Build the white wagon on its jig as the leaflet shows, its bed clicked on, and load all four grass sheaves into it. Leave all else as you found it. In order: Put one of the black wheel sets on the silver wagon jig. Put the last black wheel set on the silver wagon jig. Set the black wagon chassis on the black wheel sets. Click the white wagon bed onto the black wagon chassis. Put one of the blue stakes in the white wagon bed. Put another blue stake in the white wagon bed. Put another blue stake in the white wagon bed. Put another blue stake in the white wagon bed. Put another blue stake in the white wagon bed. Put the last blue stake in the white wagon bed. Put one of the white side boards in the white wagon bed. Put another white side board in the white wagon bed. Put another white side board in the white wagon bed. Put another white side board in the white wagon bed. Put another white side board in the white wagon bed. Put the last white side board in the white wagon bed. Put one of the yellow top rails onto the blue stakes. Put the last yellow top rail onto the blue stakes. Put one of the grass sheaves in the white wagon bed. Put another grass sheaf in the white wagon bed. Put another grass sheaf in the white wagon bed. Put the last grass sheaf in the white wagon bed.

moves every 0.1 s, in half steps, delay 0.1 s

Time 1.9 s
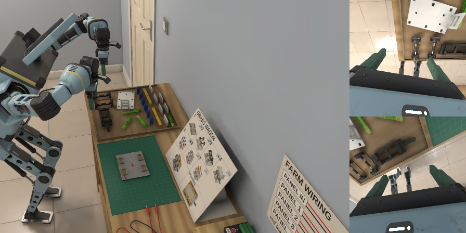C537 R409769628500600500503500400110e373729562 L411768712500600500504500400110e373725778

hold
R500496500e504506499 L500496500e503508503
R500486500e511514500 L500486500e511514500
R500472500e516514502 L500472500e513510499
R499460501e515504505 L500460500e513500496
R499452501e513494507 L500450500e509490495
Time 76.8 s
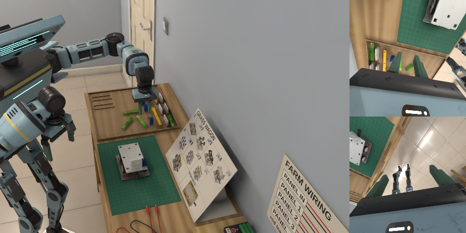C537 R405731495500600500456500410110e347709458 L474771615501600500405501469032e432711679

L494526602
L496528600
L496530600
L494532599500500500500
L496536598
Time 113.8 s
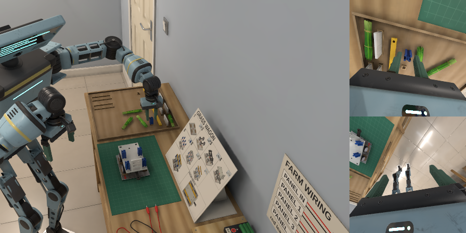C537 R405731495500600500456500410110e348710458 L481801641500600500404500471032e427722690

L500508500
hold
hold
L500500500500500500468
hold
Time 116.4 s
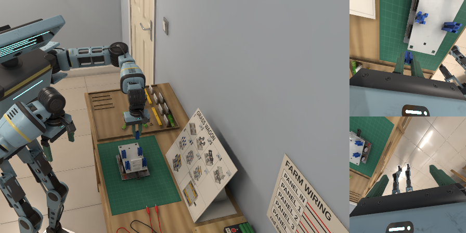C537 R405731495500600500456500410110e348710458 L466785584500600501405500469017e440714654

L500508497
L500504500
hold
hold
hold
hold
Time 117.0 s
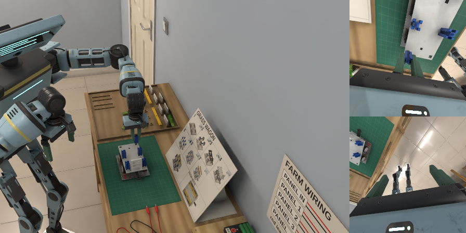C537 R405731495500600500456500410110e347710458 L466787582500600500405500469017e441715652

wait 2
L500502500
hold
L500504500
L500508500
L499512501
L499514501
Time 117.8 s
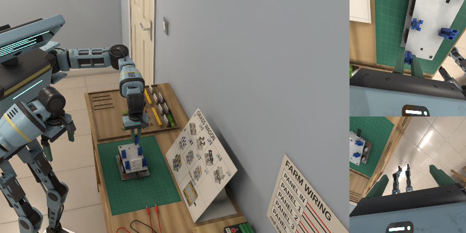C537 R405731495500600500456500410110e347710458 L466787582500600500405500469017e441716652

L500514500
L500510500
hold
hold
L500500500
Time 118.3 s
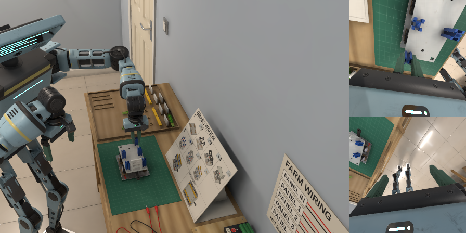C537 R405731495500600500456500410110e347710458 L466791582500600500405500469017e441717652

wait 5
L500500500500500500511
hold
hold
hold
L500498500
L500494500
L500480500
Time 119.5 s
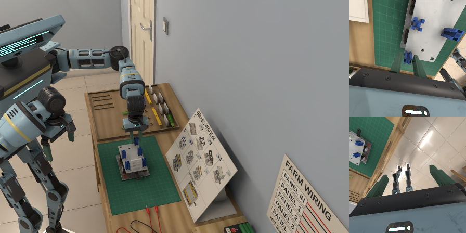C537 R405731495500600500456500410110e347710458 L466790582500600500405500469028e441717652

L500464500
L500450511
L501440527
L501442551e487470551
L502456578e481474570
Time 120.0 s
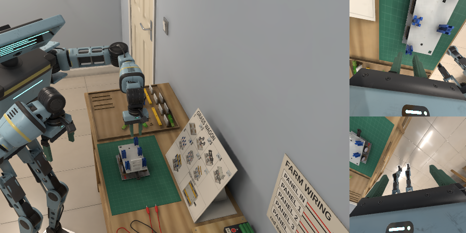C537 R405731495500600500456500410110e347710458 L466779585500600500405500469028e440712656

L502472595500502500504
L500486605
L501494606
L501502606
L503506605
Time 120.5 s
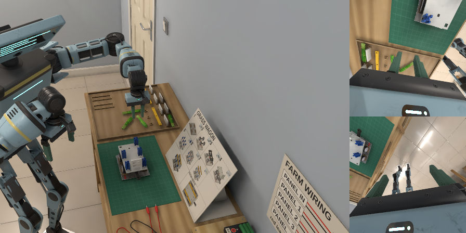C537 R405731495500600500456500410110e347710458 L466772610501600500405501470032e432710679

L503510605e451512574
L501514606501502501500e449510568
L500516605e449512559
L501518603e448518555
L503522605
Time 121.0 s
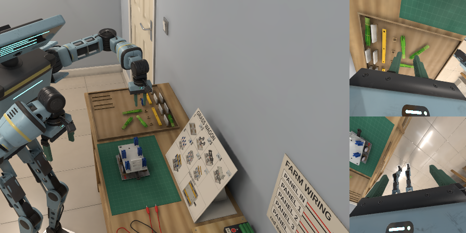C537 R405731495500600500456500410110e347710458 L467775640500600500404500471032e419714699

L503524605
L503524602500502500500
L501530600
L501534600
L502540592
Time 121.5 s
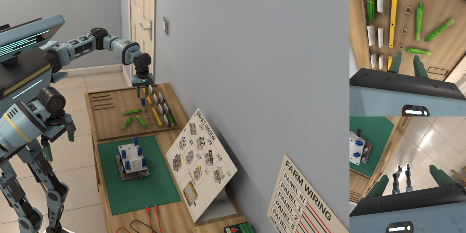C537 R405731495500600500456500410110e347710458 L467782668500600500404500472032e405719712

L502544575
L501540554
L501526527
L501512510
hold
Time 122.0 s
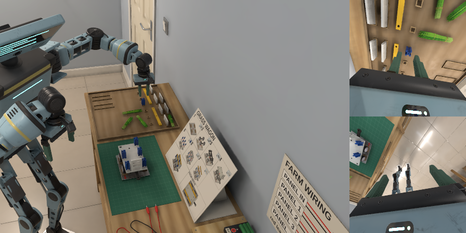C537 R405731495500600500456500410110e347709458 L468792686500600500404500472032e399721715

L500502500
hold
hold
hold
L499504499
L497510500
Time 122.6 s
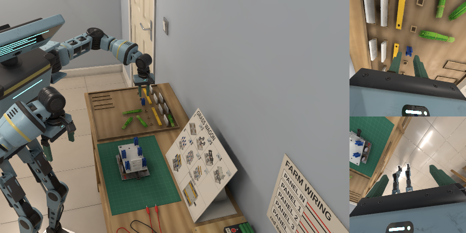C537 R405731495500600500456500410110e347709458 L468793687500600500404500471032e399721715

L496524501
L494536500499498499500
L497540500
L499536501500500500500
L500524500
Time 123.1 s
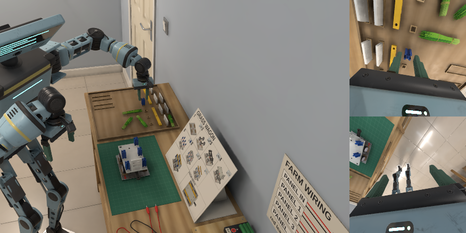C537 R405731495500600500456500410110e347709458 L467800687500600500404500471032e399722715

L500512500
hold
hold
L500500500500500500468
hold
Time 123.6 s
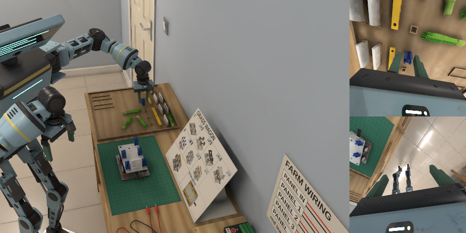C537 R405731495500600500456500410110e347709458 L467804687500600500404500471032e400722714

hold
hold
hold
L500496500
L500490500
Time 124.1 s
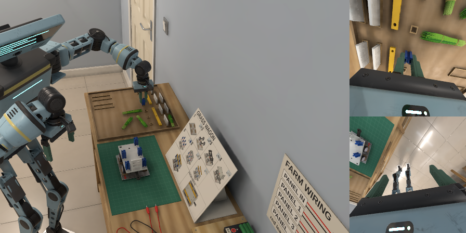C537 R405731495500600500456500410110e347709458 L467804687500600500404500471017e400722714

L499474499
L497460491
L495448472
L491444450
L488450426
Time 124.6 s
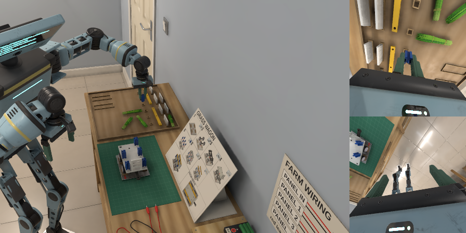C537 R405731495500600500456500410110e347709458 L466794682500600500404500471017e399721715

L486460406
L484468396
L482476393500498500500
L482482393e550486466
L482484393e553476460
